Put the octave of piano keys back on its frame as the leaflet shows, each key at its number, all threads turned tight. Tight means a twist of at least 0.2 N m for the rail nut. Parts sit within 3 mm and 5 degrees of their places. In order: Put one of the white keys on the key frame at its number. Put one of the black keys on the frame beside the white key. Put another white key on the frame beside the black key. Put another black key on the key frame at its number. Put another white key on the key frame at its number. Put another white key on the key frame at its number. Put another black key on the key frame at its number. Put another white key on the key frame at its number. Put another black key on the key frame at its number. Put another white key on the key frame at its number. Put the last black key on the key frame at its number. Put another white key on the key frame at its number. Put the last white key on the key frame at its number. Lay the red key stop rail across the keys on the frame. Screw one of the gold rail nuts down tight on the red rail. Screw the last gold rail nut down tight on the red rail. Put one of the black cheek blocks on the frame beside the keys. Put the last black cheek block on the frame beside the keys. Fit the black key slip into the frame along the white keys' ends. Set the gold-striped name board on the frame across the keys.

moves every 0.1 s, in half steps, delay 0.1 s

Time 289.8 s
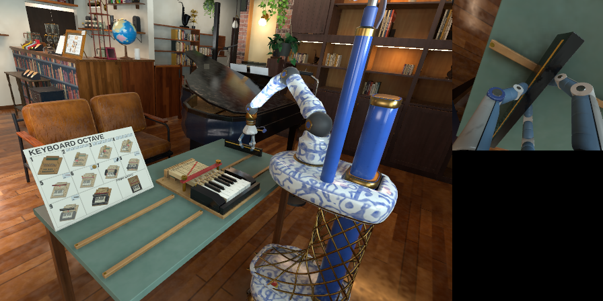C523 R548651631504600497439500421042t500493646i534522646m466520646e584533589

R492446481500506498500
R483432460500514498500
R468434436500524500500
R458446416500530502500
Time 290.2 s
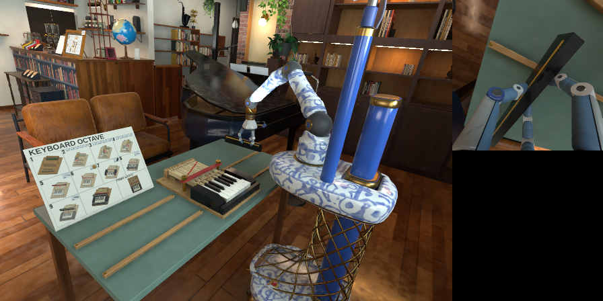C523 R545639626505600497433501425042t500492646i534522646m465520646e584526584

R455454406500534500500
R454458402502534500500
R452464397500536500500
R452472397500536500500
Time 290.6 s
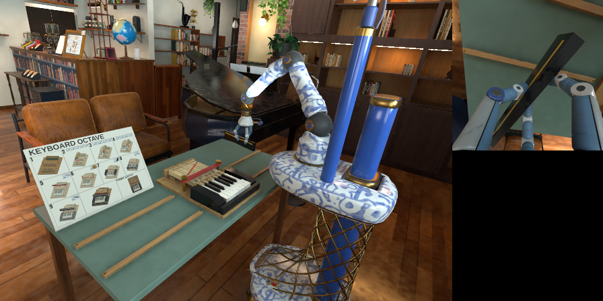C523 R536630606504600498417502444042t500492646i534522646m465520646e579514571

R450484397500536500500
R450492395500538500500
R450496395500538500500
R450498395500536500500
